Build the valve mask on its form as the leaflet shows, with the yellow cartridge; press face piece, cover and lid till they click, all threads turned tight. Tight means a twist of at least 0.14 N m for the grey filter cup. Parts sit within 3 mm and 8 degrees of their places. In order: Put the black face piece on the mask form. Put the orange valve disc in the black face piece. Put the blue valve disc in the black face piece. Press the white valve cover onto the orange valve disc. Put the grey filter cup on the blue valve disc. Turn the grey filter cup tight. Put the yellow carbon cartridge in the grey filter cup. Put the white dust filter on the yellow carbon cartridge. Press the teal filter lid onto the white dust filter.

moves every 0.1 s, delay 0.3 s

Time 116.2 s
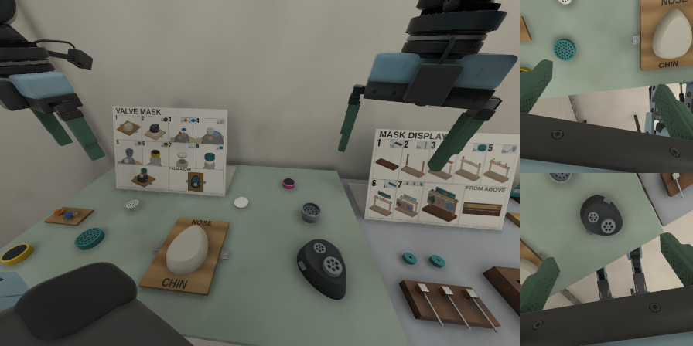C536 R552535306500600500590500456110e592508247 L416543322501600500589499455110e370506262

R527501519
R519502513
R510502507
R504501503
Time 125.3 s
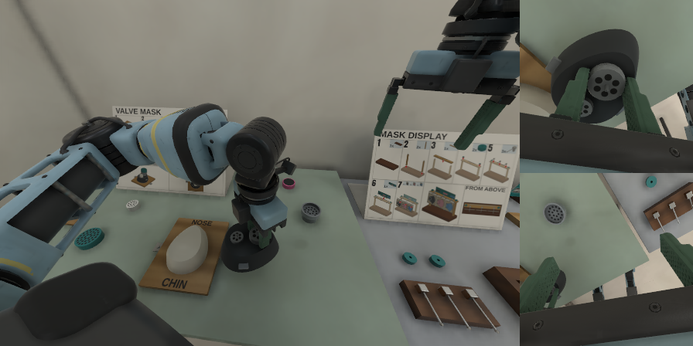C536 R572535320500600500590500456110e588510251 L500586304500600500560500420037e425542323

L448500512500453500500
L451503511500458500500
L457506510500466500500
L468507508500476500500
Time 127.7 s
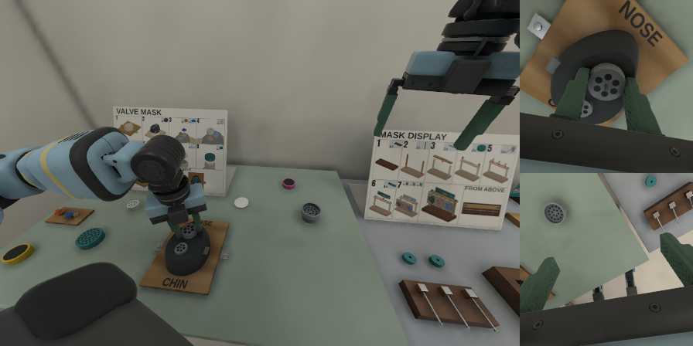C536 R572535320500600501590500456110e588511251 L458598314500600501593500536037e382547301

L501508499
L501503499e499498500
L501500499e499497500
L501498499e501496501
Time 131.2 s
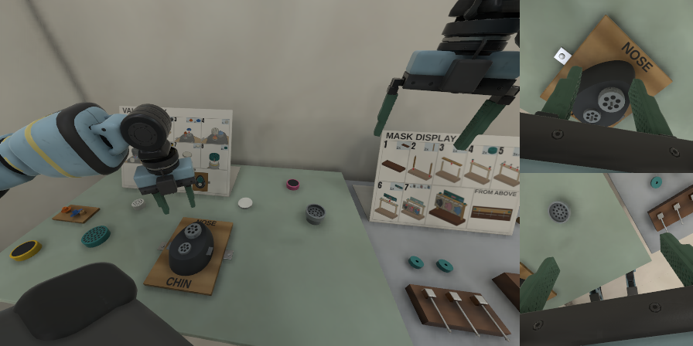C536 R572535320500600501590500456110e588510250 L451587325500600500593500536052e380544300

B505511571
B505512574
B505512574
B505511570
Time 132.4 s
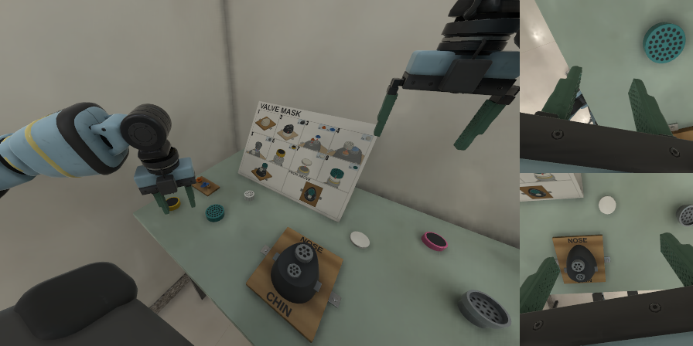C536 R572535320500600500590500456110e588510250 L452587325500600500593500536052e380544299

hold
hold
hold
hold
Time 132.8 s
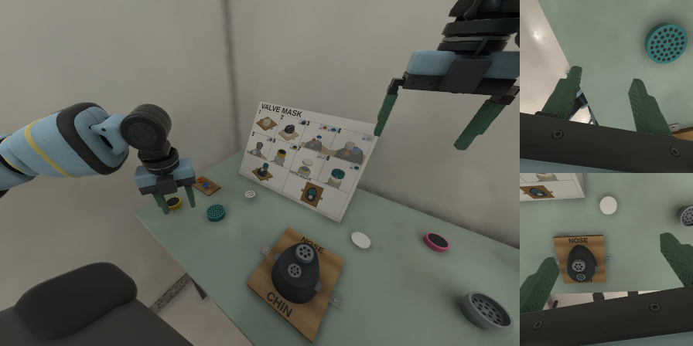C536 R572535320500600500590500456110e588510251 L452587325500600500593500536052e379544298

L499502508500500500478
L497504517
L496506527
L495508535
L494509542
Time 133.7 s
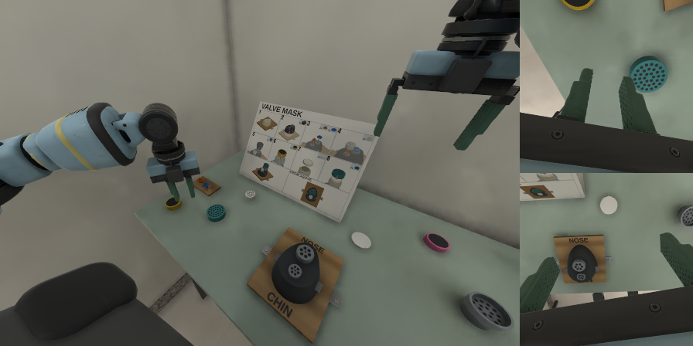C536 R572535320500600500590500456110e588510251 L449591340500600499593500536030e382545302

L494510548
L495509543
L495510536
L496508527
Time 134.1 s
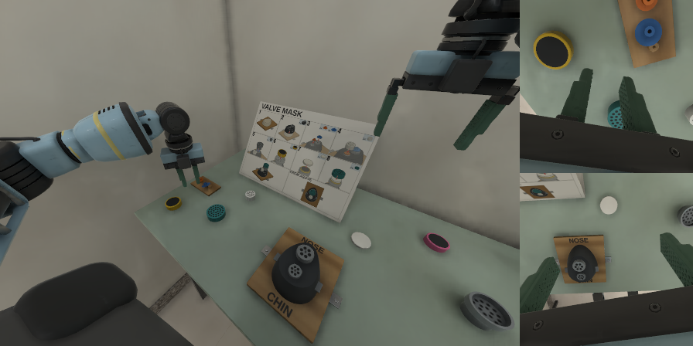C536 R572535320500600500590500456110e588510251 L446595361500600499593501536030e390547308

L498505518501500499500
L499502510
hold
hold
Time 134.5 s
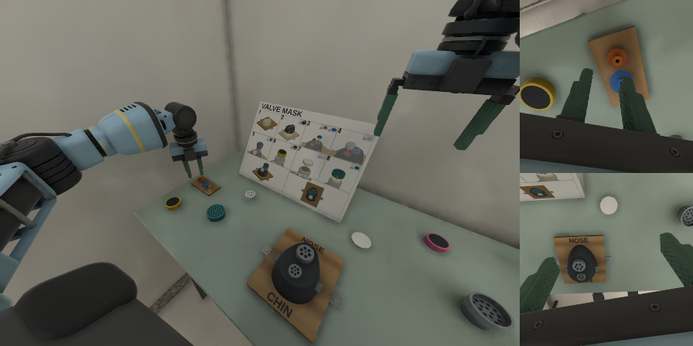C536 R572535320500600500590500456110e588510251 L444599376499600499593501536030e399548313

hold
L502505501
L504511502
L504514501500500501500
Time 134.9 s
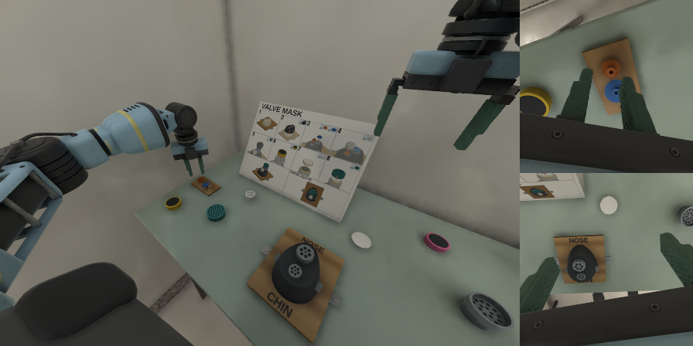C536 R572535320500600500590500456110e588510251 L443600379500600500593500536030e400548314

L502512501
L501509501
L500507500
hold
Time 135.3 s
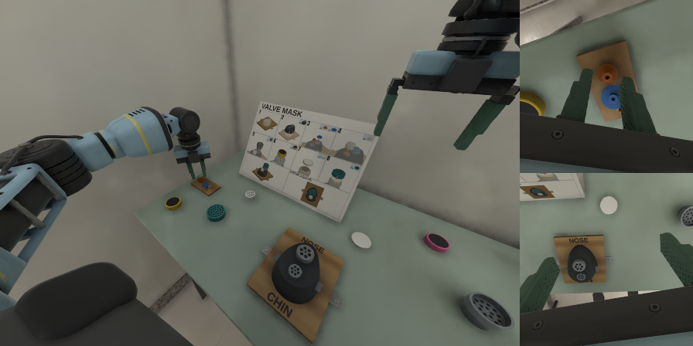C536 R572535320500600500590500456110e588510251 L445604379500600500593500536030e401549315

L500501500
hold
hold
L500500500500500500478
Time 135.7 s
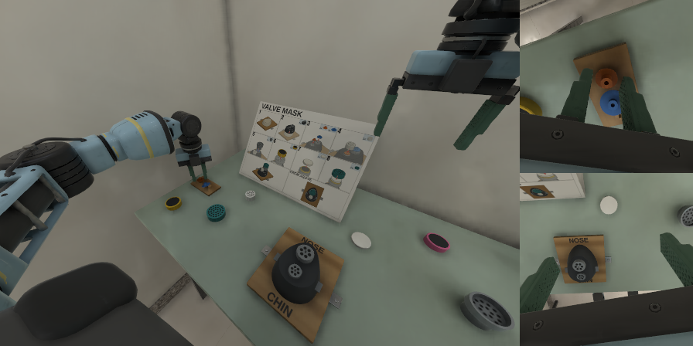C536 R572535320500600500590500456110e588510251 L445607379500600500593500536030e401550315

hold
hold
hold
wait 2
L500496500
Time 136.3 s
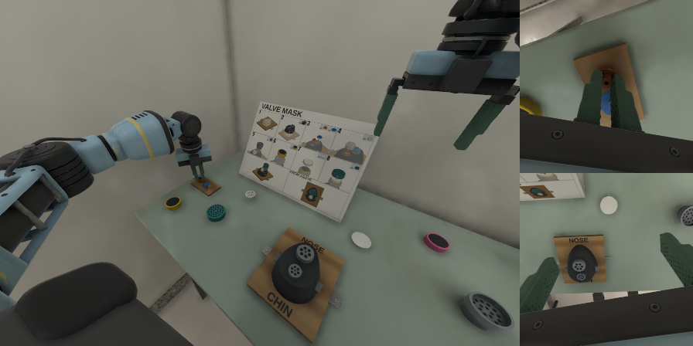C536 R572535320500600500590500456110e588510251 L445607379500600500593500536010e401550315

L500490500
L504483496500501500500
L511478487500503500500e496490498
L519476478500504500500e494488497
L526475470500505500500
L530478464500507500500
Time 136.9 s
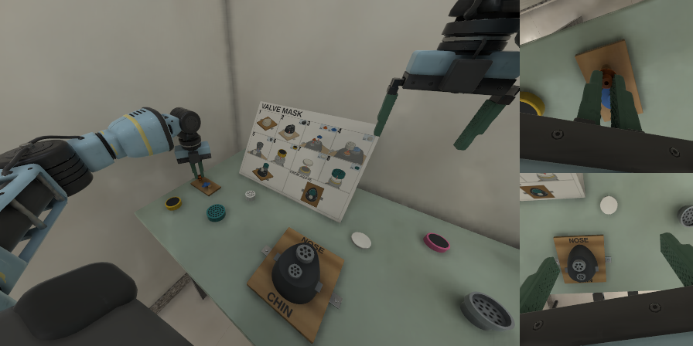C536 R572535320500600500590500456110e588510251 L445603379500600500593500536010e401549315

L532480463500508500500
L533485462499508500500
L534487461499508500500
L534489461499508500500
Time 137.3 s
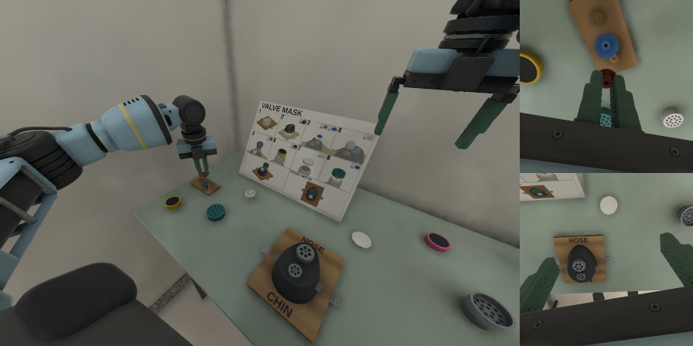C536 R572534320500600500590500456110e587510251 L456592367500600501596500528010e399545314

L535491460499508500500e513493506
L535493460500508500500
L535494460500509500500
L534496460499509500500
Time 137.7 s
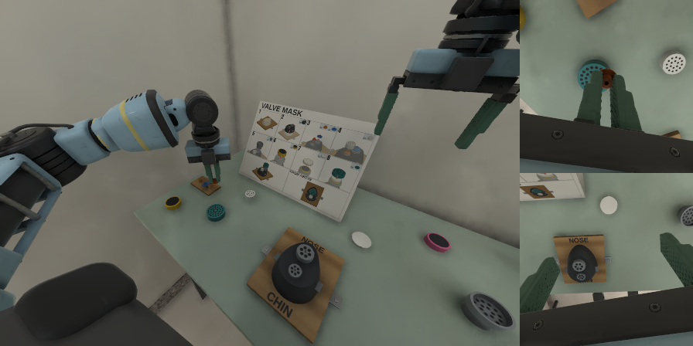C536 R572534320500600500590500456110e588510251 L470586350500600501599500517010e402543315

L534496461499509500500
L534498461500508500500e529495509
L535500460500508499500e531494508
L535502460500508499500
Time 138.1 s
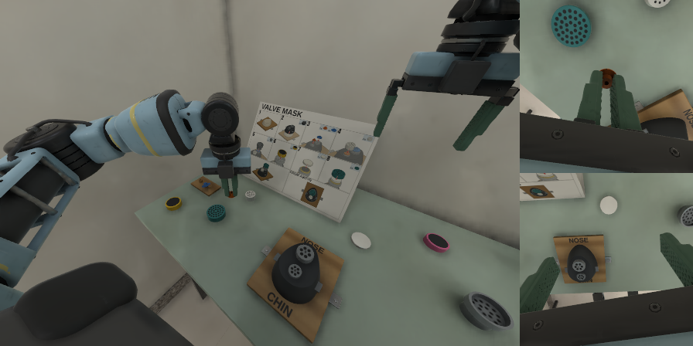C536 R572535320500600500590500456110e588511251 L486584333500600501600500504010e410542319

L535504460499508500500
L535506461499508500500
L535508461500507500500
L532510463500506500500
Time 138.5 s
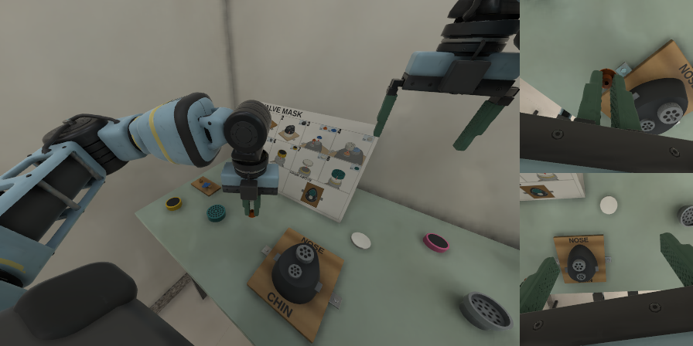C536 R572535320500600500590500456110e588511251 L500584316500600501600500492010e424541323

L527512468500506500500e536502499
L521512476500504499500e527502498
L515510483500503499500
L509506490
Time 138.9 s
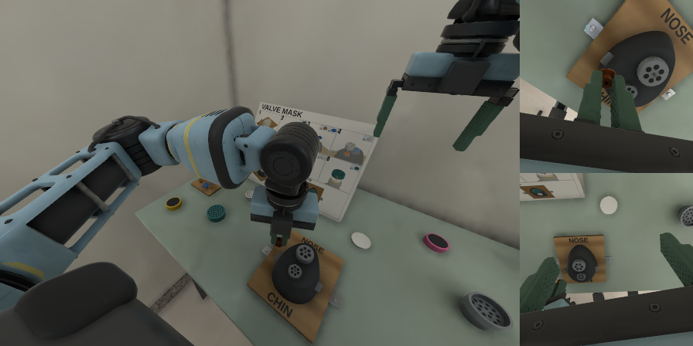C536 R572535320500600500590500456110e588511251 L515587299499600500598501481010e443542324

L504503496
hold
hold
hold
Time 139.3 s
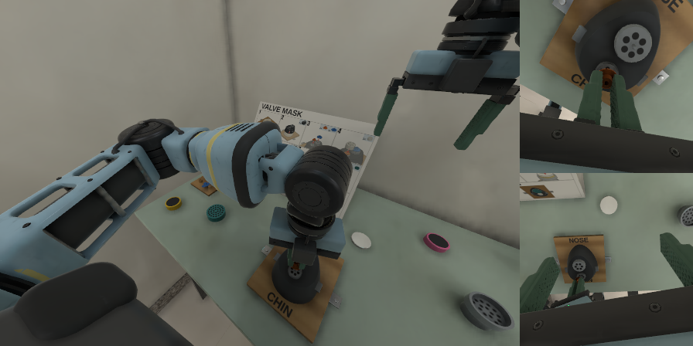C536 R572535320500600500590500456110e588510251 L522591291500600501597500476010e452542323

L499502499
L499505498499500500500
L499506498
L499505499
L499504500
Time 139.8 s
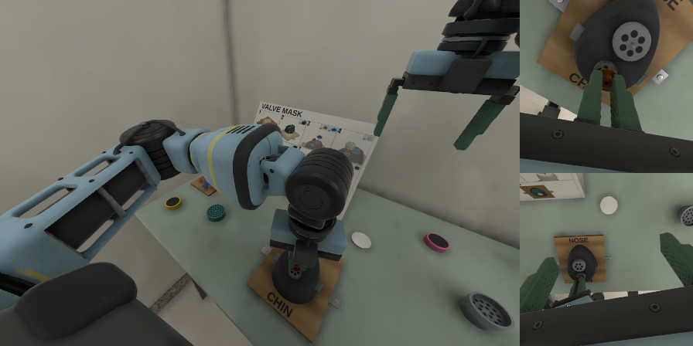C536 R572535320500600500590500456110e588510251 L522592290500600500597500476010e452543323

L500504500
L500505500
L500505500
L500505500
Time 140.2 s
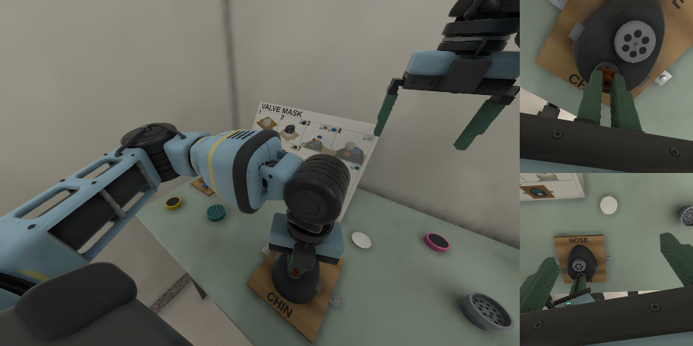C536 R572535320500600500590500456110e588510251 L522594290500600500597500476010e452544324

hold
hold
L500501500500500500519
hold
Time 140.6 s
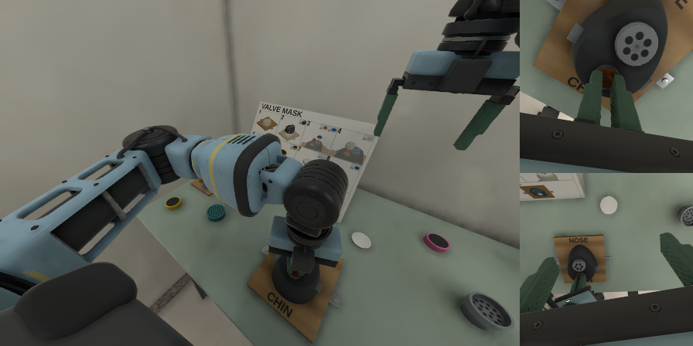C536 R572535320500600500590500456110e588510251 L522596290500600500597500476010e452546324

hold
hold
L500498500
L500493500
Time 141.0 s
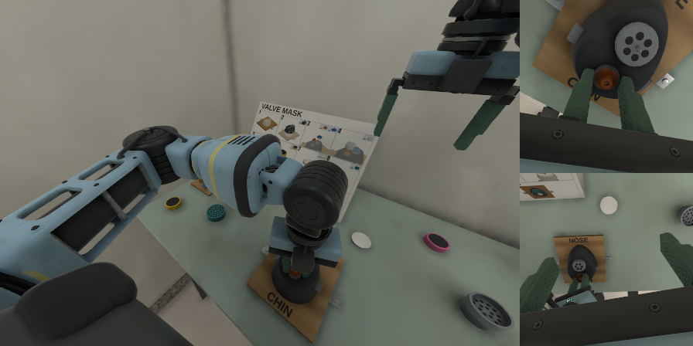C536 R572535320500600500590500456110e588510251 L522596290500600500597500476029e452546324

L498487502
L491482511499497500500
L482480521499493499500
L474484531498490498500
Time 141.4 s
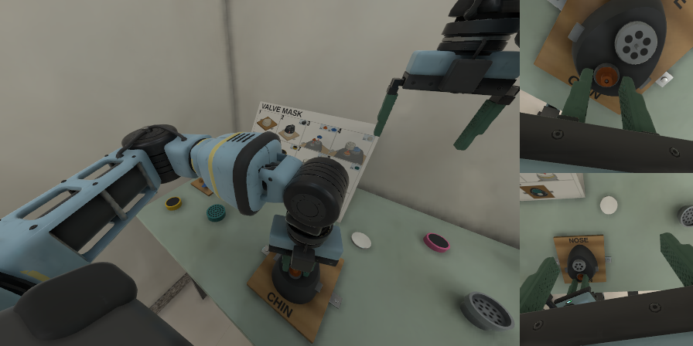C536 R572535320500600500590500456110e588510251 L522594290500600500597500476029e452545324

L468490537497488497500e450498500
L465496541496486497500e446501497
L464500541496486498500
L465504541496485498500
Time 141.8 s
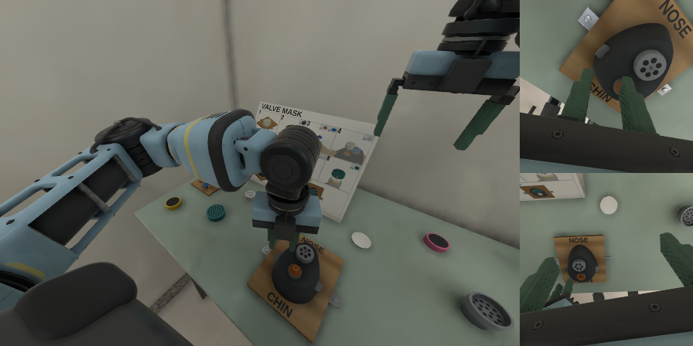C536 R572535320500600501590500456110e588510251 L513587300503600497599497487029e441542324

L465506541496485498500
L465507541495484498500
L466508541495484498500
L466510540495484498500e471503488
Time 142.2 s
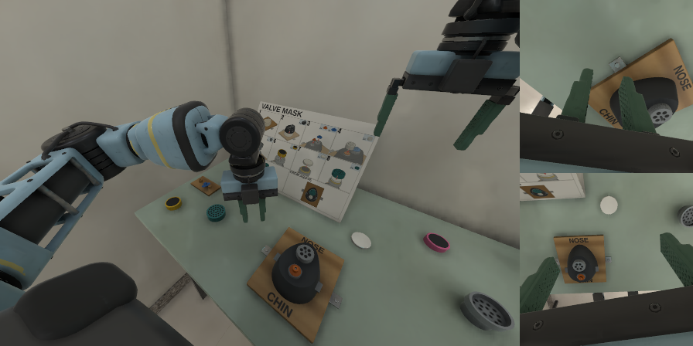C536 R572535320500600500590500456110e588510251 L498587318508599492599493510029e419544322

L466511540495484498500
L466510540494484499500
L466511540494484499500
L466512540494485499500
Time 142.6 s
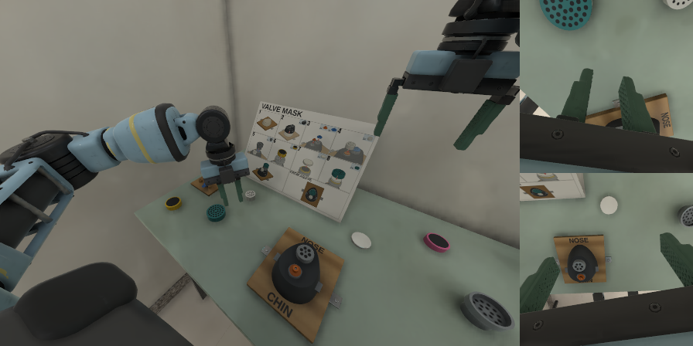C536 R572535320500600500590500456110e588510251 L483591335513598487594492534029e404547316

L466512541495486499500
L466512540495487500500
L467511539495487500500e506499504
L471509535496489500500
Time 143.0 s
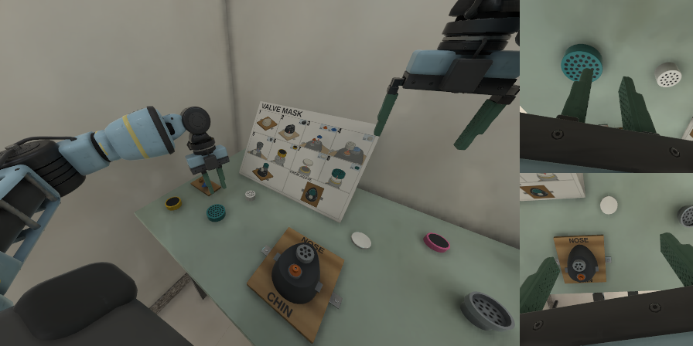C536 R572534320500600501590500456110e588510251 L468596353519596481583494555029e398549313

L475507531497492500500
L482505523497494500500
L489503515
L495501507500498501500
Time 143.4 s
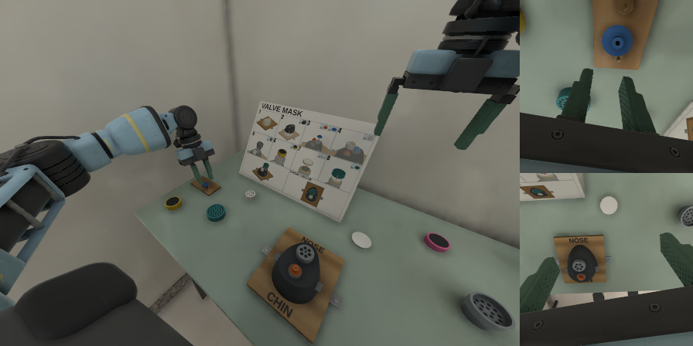C536 R572534320500600500590500456110e588510251 L454600369523595478572498569029e400550314

hold
L500500500
hold
L500501500
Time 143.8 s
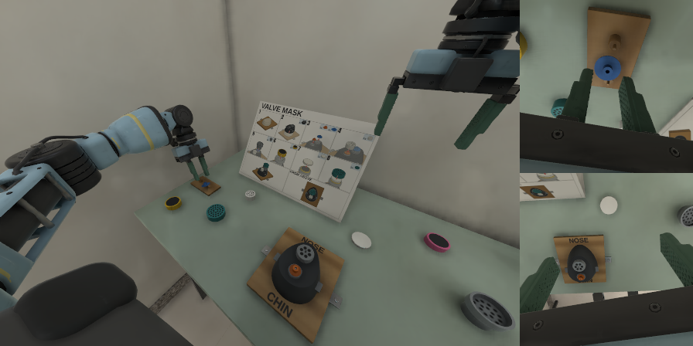C536 R572534320500600500590500456110e588510251 L449601374524594477569500573029e404550316

L502506499500500498500
L503510498500500497500
L503512498
L503512498500500499500
L503509498
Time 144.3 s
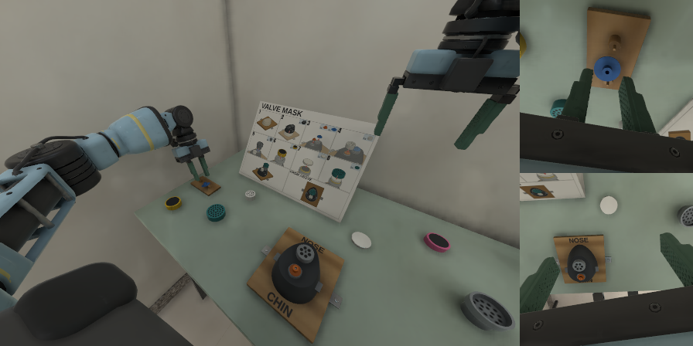C536 R572534320500600500590500456110e588510251 L450602374524594477569500572029e404551316

L502506499
hold
hold
L500500500500500500479
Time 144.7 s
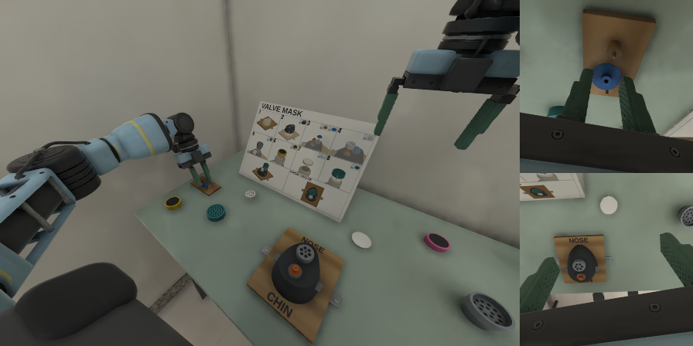C536 R572534320500600500590500456110e588510251 L451607373526594477569498572029e403553316

hold
hold
hold
hold
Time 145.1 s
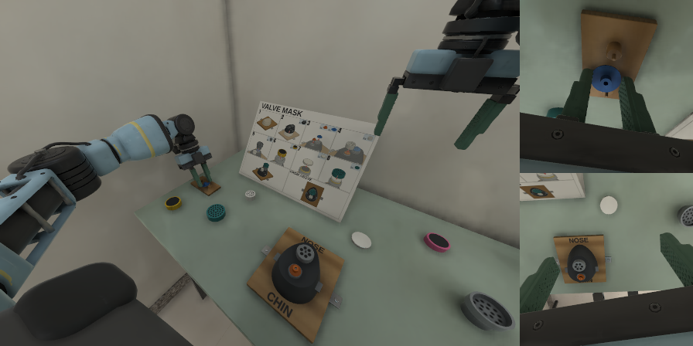C536 R572534320500600500590500456110e588510251 L451608373526594477569498572029e403553316

L499496501
L497490502500500500497
L503484497501501500500
L513479488502502501500
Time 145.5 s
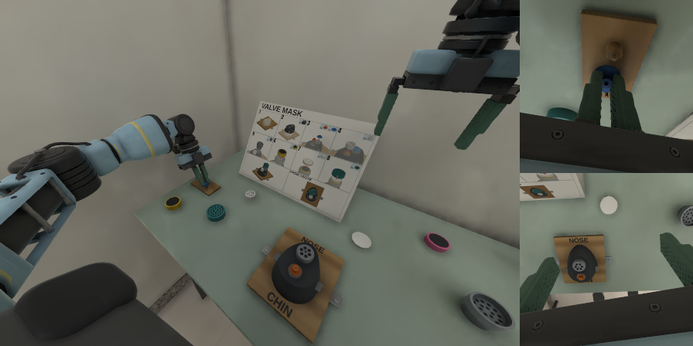C536 R572534320500600500590500456110e588510251 L451608373526594477569498572010e403553316

L523477477503504502500
L530477470504505502500e492489497
L534479466504506502500
L536480465504507502500
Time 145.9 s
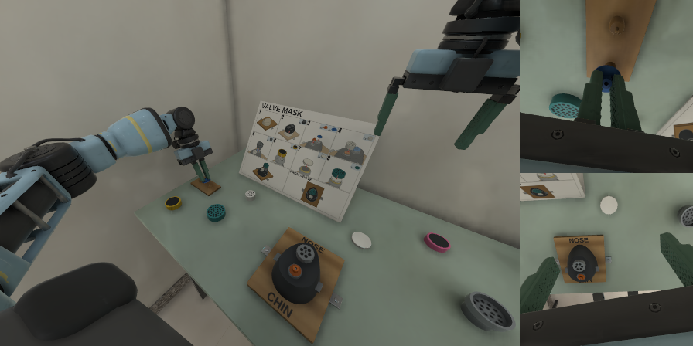C536 R572534320500600500590500456110e588510251 L455600370525594479570497571010e402551315

L537483465504507502500
L538486465504508502500
L538487464505508503500
L538489463505508503500e520492509
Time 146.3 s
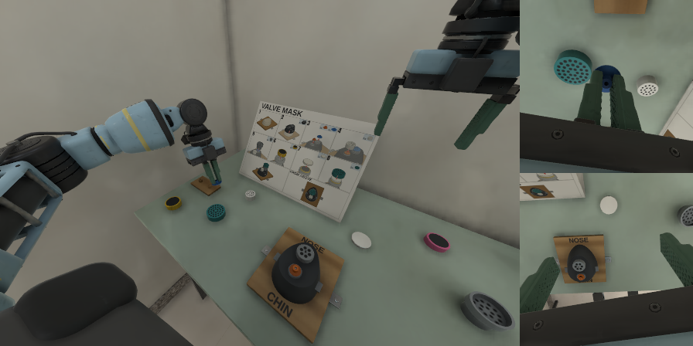C536 R572534320500600500590500456110e588510251 L469591356520596483577495564010e400548314

L538490463504508503500e524492510
L538492464504508503500e527491510
L538494464504508503500
L539495463504508503500
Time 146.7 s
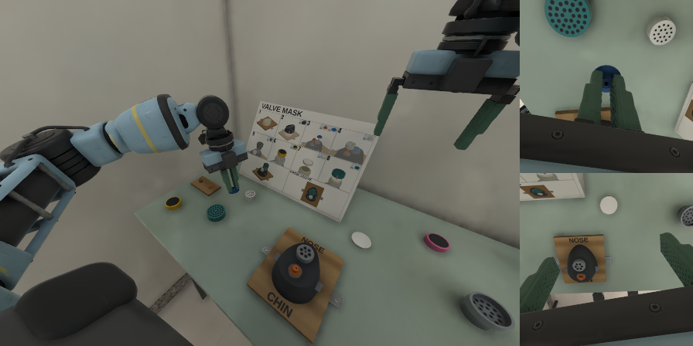C536 R572534320500600500590500456110e588510251 L486586340514598488584494554010e406546317

L539497463504508503500
L539499463504508503500
L539502463503507503500e546493505
L539505463503507503500
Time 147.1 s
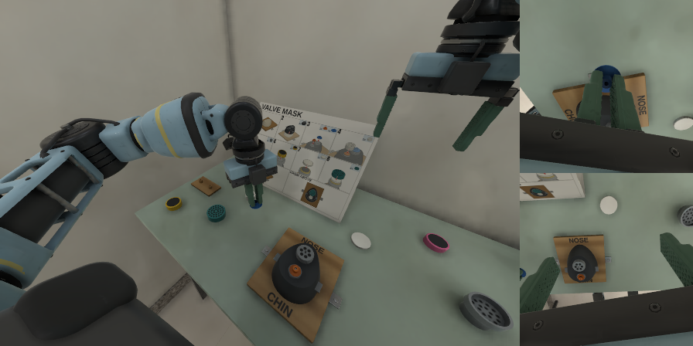C536 R572535320500600500590500456110e588511251 L503584324508599493590496543010e419543322

L536507467503506503500
L531510471502505502500
L523511477501504502500
L516510484501503501500
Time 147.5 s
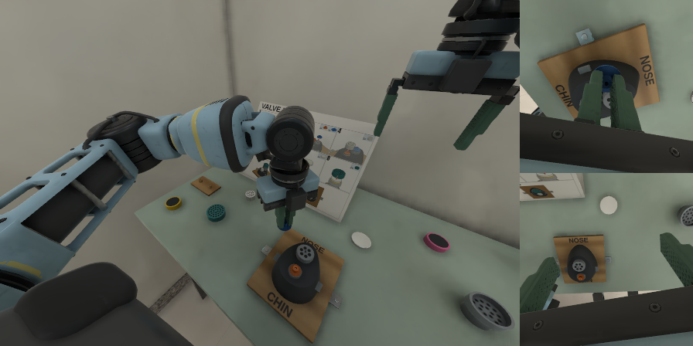C536 R572535320500600500590500456110e588510251 L519585308503600498594498533010e439540324

L509506491
L504503497
hold
hold
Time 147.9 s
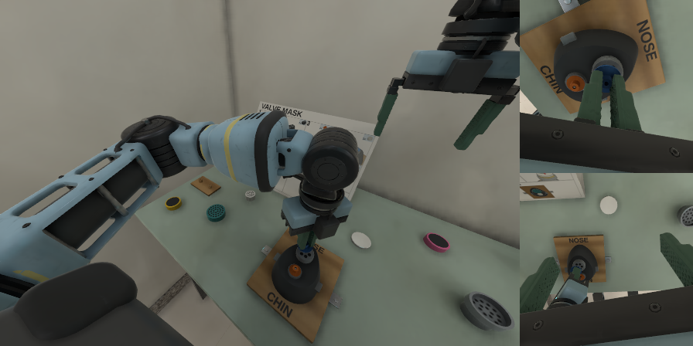C536 R572535320500600500590500456110e588510251 L528589300500600500596500528010e454541323

hold
L499501500
L499504500
L500506500
L500505500
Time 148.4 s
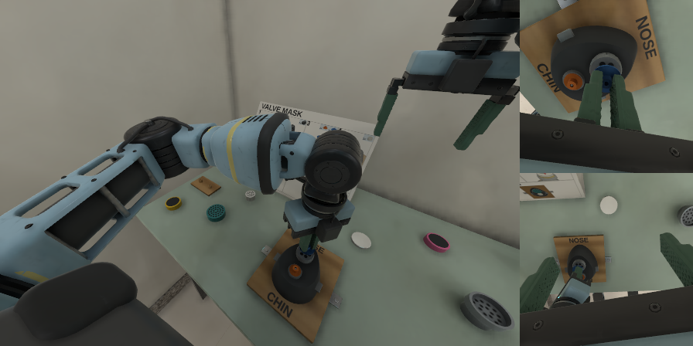C536 R572535320500600500590500456110e588510251 L529589299500600500596500528010e455541323

L500505500
L500505500
L500505500
L500505500501500500500
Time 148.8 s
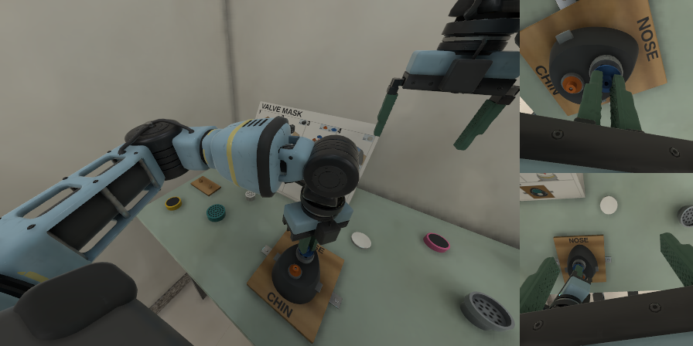C536 R572535320500600500590500456110e588510251 L529591299500600500596500528010e455542323

L500505500
L500504500
hold
hold
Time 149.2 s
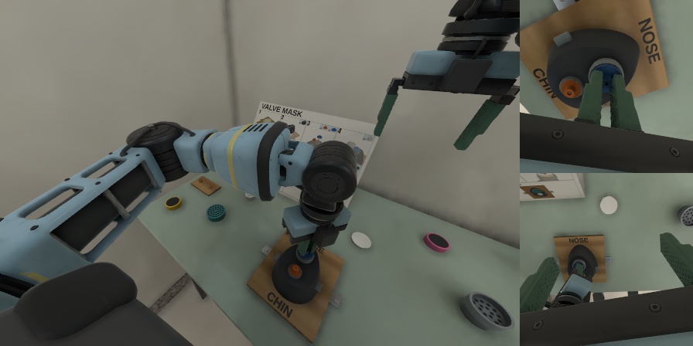C536 R572535320500600500590500456110e588510251 L529594299500600500596500528010e455544323

L500500500
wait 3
L500500500500500500540
L500500500500500500540
L500500500500500500540
L500500500500500500527
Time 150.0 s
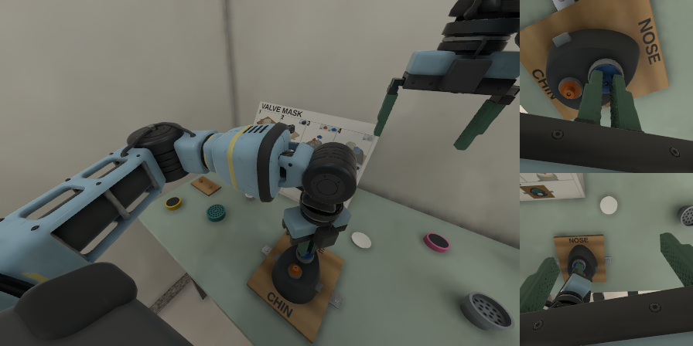C536 R572535320500600500590500456110e588510251 L529594299500600501596500528010e455544323

hold
hold
hold
L500495500
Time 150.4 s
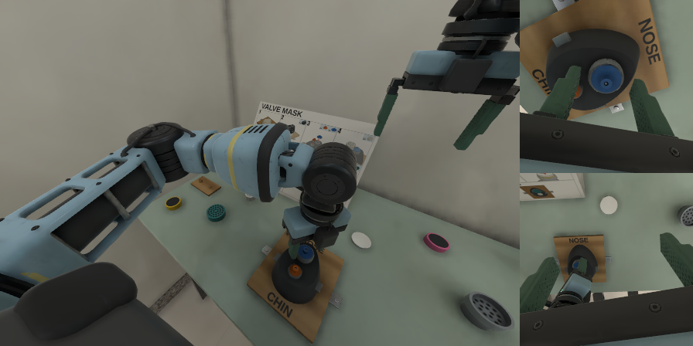C536 R572535320500600500590500456110e588510251 L529594299500600501596500528054e455544323

L499491501
L493490513500503500500
L485492527500506500500
L478497539499508500500
L474503546499510500500
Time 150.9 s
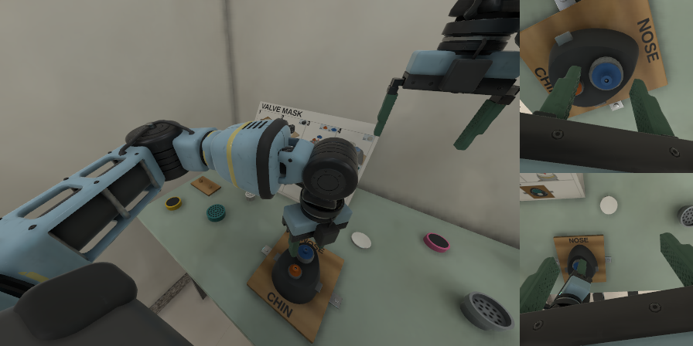C536 R572535320500600500590500456110e588510251 L528592300500600501596500527054e455543323

L472508549500512500500
L472509549500514500500e469503500
L472511548500514500500e472502499
L473512548500514500500
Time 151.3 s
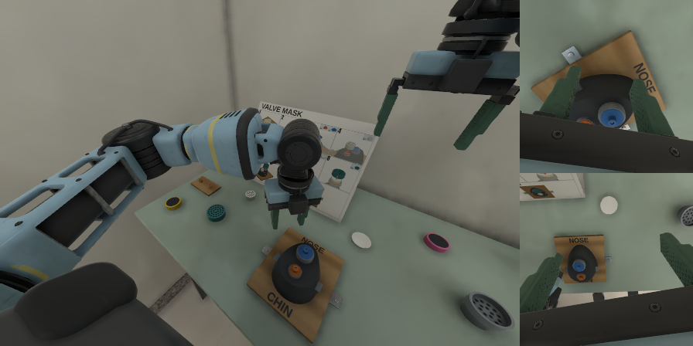C536 R572535320500600500590500456110e588510251 L519591317500600500599500514054e443544324

L473513548500513501500
L473512548501513500500
L475512543501511500500
L479511537501509500500
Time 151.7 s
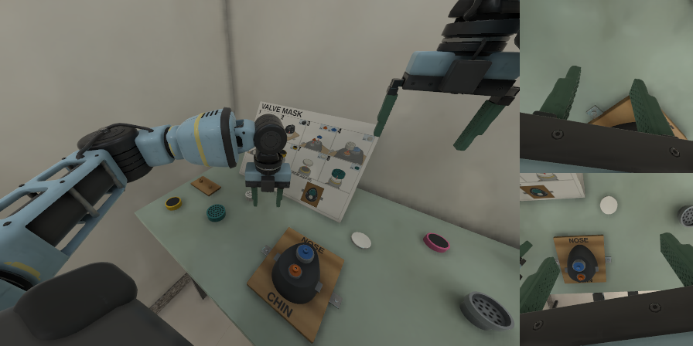C536 R572535320500600500590500456110e588510251 L507596338500600499600500494054e431546324

L485508529500506500500
L490505520500504500500
L495503510
L498501503
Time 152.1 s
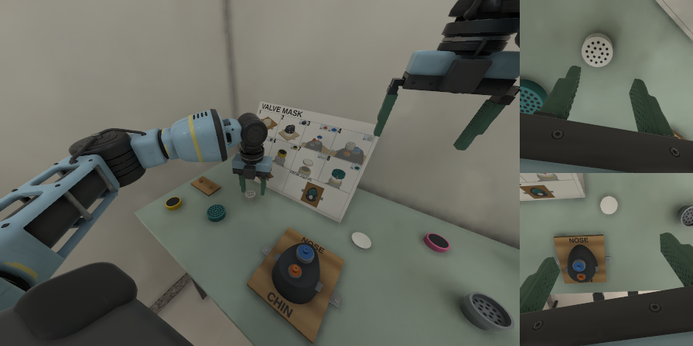C536 R572535320500600500590500456110e588510251 L497601356500600500598500479054e426549323

hold
hold
L500507500e500499500
L500514500
L501517500
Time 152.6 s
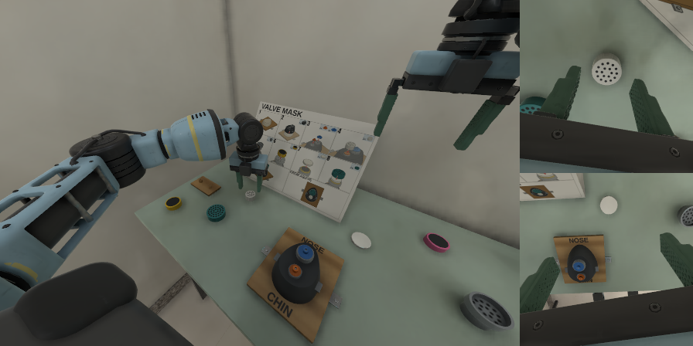C536 R572535320500600500590500456110e588510251 L495602360500600500597500476054e426549323

L501517499
L501513500
L500509500
hold
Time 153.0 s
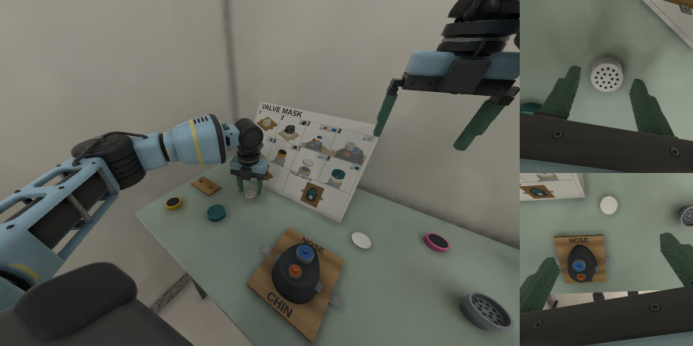C536 R572535320500600500590500456110e588510251 L495607360500600500597500477054e426551323

hold
hold
L500500500500500500460
L500500500500500500460
